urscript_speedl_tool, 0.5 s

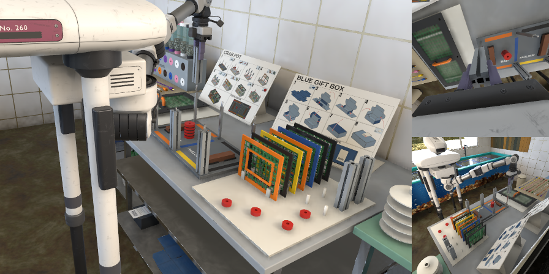R -11 294 1480, 0 100 0, 52 1 -86, 30. Base. Camera 1405, 3 41 91, 100 -6 0

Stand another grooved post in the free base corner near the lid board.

speedl(in_tool([0.000, -0.001, 0.030, 0.00, 0.00, 0.00]), a=5)
rq_move(255)
set_base([0.000, 0.000, 0.000])
